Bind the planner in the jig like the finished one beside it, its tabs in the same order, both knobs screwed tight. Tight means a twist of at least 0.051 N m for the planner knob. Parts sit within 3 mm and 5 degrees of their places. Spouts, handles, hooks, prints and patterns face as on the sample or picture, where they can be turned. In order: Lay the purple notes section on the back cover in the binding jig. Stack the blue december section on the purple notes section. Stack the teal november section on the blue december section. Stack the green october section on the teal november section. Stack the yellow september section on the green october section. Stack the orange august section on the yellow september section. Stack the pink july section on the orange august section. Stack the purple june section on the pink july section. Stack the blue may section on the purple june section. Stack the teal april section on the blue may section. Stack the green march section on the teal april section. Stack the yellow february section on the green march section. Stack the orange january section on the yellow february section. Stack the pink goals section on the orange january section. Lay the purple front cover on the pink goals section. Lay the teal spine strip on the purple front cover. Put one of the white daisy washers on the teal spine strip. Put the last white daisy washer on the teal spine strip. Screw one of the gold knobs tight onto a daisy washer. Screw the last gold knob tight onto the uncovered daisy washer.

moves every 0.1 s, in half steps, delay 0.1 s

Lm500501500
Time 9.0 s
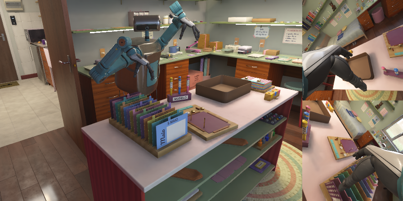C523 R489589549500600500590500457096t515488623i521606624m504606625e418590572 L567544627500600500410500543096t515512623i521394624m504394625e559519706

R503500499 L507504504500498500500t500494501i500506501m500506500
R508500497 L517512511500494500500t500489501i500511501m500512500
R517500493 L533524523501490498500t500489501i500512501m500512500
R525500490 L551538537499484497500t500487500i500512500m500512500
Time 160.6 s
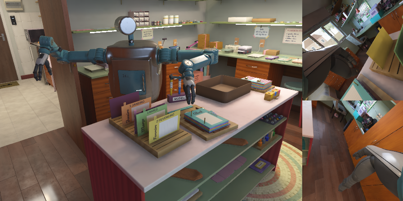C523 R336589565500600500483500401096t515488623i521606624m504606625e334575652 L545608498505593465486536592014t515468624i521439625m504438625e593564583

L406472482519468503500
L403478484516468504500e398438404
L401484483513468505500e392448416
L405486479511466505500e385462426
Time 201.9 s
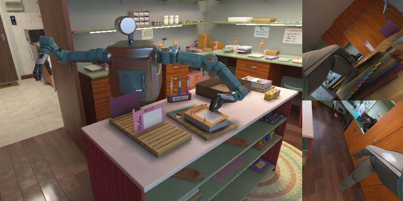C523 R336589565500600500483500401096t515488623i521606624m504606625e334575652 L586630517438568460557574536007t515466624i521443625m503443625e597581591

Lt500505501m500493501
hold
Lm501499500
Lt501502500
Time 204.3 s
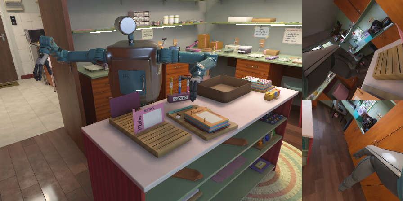C523 R336589565500600500483500401096t515488623i521606624m504606625e334575652 L550604500491584447514554583017t516470624i522437626m504437625e601576605

L435466474526470497500
L432472475528470498500
L429474476525470499500
L428478479524470501500
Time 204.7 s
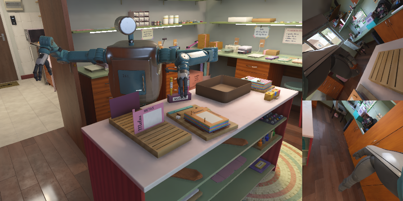C523 R336589565500600500483500401096t515488623i521606624m504606625e334575652 L536598495502593463495537593017t516470624i522437626m504437625e592563582

L425482484523468503500
L422486490521468502500e412442417
L420492493517468502500e405446427
L420500498514466503500
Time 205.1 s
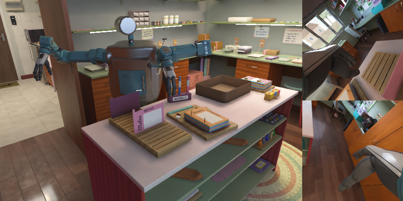C523 R336589565500600500483500401096t515488623i521606624m504606625e334575652 L520595493506598479472522593017t516470624i522437626m504437625e574550564

L421506501511464505500
L423514501509462505500e397480450
L431522499507466504500e405486461
L443530498504470502500e420502468
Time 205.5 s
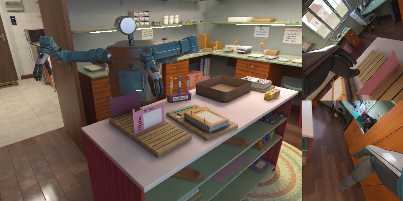C523 R336589565500600500483500401096t515488623i521606624m504606625e334575652 L503598494507599489447514584017t516470624i522437626m504437625e552546553

L460542500502476501500e443516476
L478554500502486501500e464524482
L491562500e484526487
L498560499500498500500
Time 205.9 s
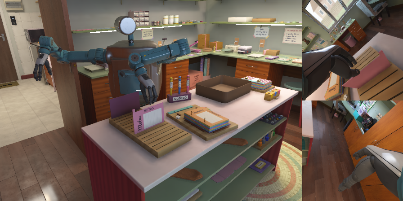C523 R336589565500600500483500401096t515488623i521606624m504606625e334575652 L498610494508599491437512577017t516470624i522437626m504437625e543551548

L500550500
L501536498
L501520498
hold
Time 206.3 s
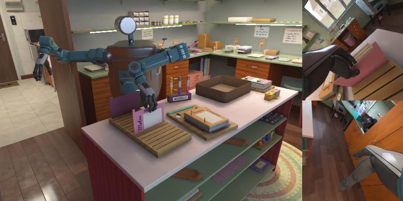C523 R336589565500600500483500401096t515488623i521606624m504606625e334575652 L498617493508599491437512576017t516470624i522437626m504437625e542555547

hold
hold
Lt500496500i500506500m500504500
hold
Lt499496500i500506499m500504500
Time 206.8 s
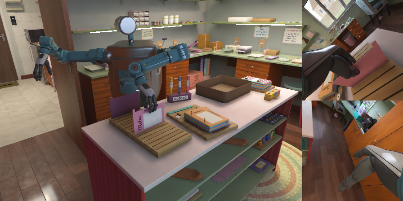C523 R336589565500600500483500401096t515488623i521606624m504606625e334575652 L498617494508599491437512576012t516468624i522441626m504440625e543555547

Lt499496500i500507499m500504500
Lt500496500m500504500
Lt500496500m500504500
Lt500496500i499503500m500505500
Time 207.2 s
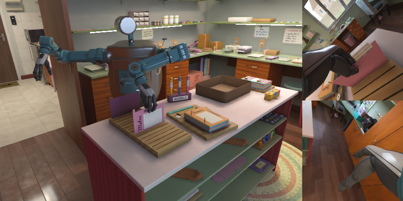C523 R336589565500600500483500401096t515488623i521606624m504606625e334575652 L498617494508599491437512576003t515464624i522447625m504444625e543555547

Lt500501500i499499500m500505500
Lt500499500i499500500m499500500
Lt501495498i500503498m500499499
Lt501489497i500506498m500500499
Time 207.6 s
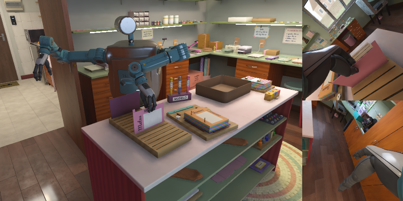C523 R336589565500600500483500401096t515488623i521606624m504606625e334575652 L498617494508599491437512576001t515463624i521447625m504446625e543555547

Lt501488496i500508497m501502498
L500492500m500503499
L500478500i499508497
L500452500
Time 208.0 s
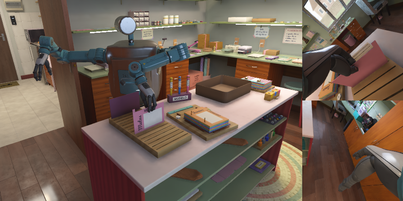C523 R336589565500600500483500401096t515488623i521606624m504606625e334575652 L498615493508599491437512576000t515461624i522448625m504447625e543554547

L500422500
L501402498e503452517
L500394500e497448519
L498392499e496450521
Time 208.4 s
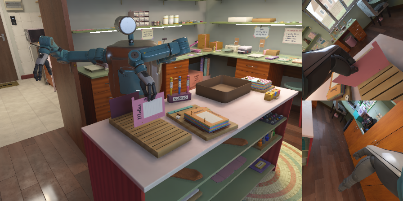C523 R336589566500600500483500401096t515488623i521606624m504606625e334575652 L498595493508599491437512576000t515461624i521448625m504447625e543545550

L500394500e493456519
L504404497498504499500e495458520
L509422491495508497500
L519442480492514494500
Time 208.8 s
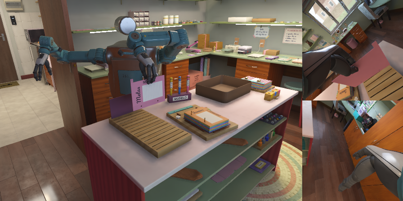C523 R336589566500600500483500401096t515488623i521606624m504606625e334576652 L499575493508599489439514578000t515461624i521448625m504447625e542536554

L529460470487520491500
L537474463483526489500
L543480459481530488500
L546486458480530490500
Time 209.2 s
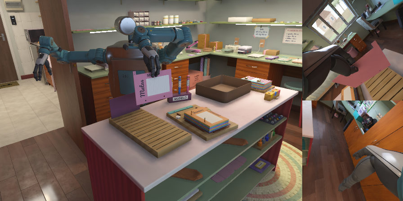C523 R336589565500600500483500401096t515488623i521606624m504606625e334576652 L508568483513596474458529586000t515461624i521448625m504447625e551536557

L546494458479530492500
L548500457477530493500
L550506458477530493500e567530523
L551512461476530495500e567532527
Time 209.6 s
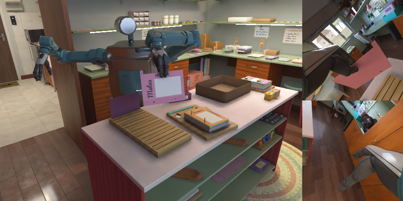C523 R336589565500600500483500401096t515488623i521606624m504606625e334575652 L517567474511590458477543587000t515461624i521448625m504447625e564542561

L552516464475530496500
L551520465477530497500
L551520470478530500500
L550518476477530502500
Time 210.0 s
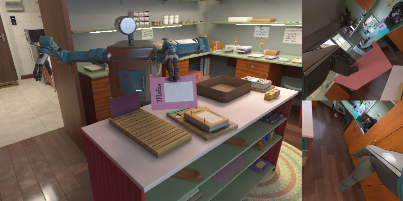C523 R336589565500600500483500401096t515488623i521606624m504606625e334575652 L529571466500580440500560580000t515461624i521448625m504446625e578551567

L549514482477530502500
L549512487477532502500
L547512495478532504500m501504498
L546510503479532505500
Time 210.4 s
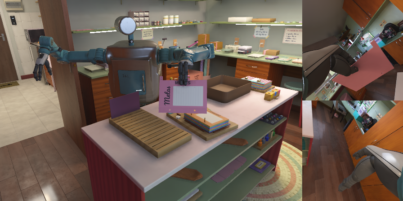C523 R336589565500600500483500401096t515488623i521606624m504606625e334575652 L537573463486570430514571569000t515461624i521448625m504447625e587561575

L543506508481534506500
L541504516481534506500
L540504523483534507500
L538506531485534508500
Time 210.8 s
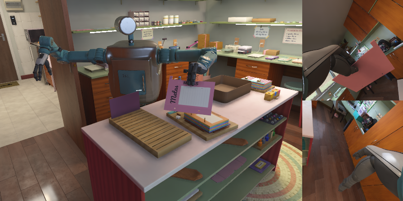C523 R336589565500600500483500401096t515488623i521606624m504606625e334575652 L546574466465559427526581553000t515461624i521448625m505447625e592566581

L537506537487536509500
L540510545488536510500
L540516554488536510500
L542526564491536509500
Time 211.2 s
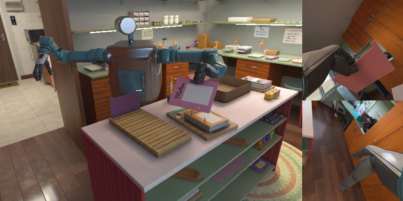C523 R336589565500600500483500401096t515488623i521606624m504606625e334575652 L554576476444549434532587537000t515461624i521448625m505447625e595569585

L544534569491536509500
L546544573494532508500
L547554575496528507500
L547562575497522505500
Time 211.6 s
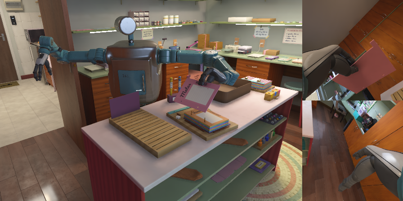C523 R336589565500600500483500401096t515488623i521606624m504606625e334575652 L565587494426542448535591524000t515461624i521448625m505447625e596573589

L547566571498516504500
L547572566499510502500
L547574562500506500500
L544572554501502498500t502491497
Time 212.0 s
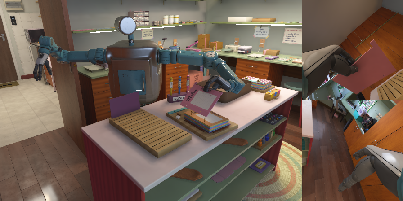C523 R336589565500600500483500401096t515488623i521606624m504606625e334575652 L574600507422541452535591521000t515461624i521448625m505447625e598577592

L539566542504500496500
L531558531505500494500
L523550521507500490500
L520542514506500488500
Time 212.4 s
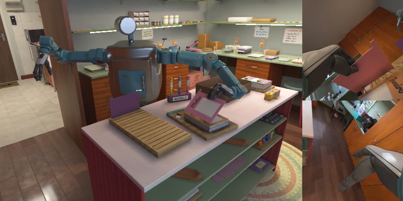C523 R336589565500600500483500401096t515488623i521606624m504606625e334575652 L581613515424546454539589524000t516461624i521448625m505447624e597580592

L517538511506500488500
L513530509507500490500
L511520505506500492500
L505512503
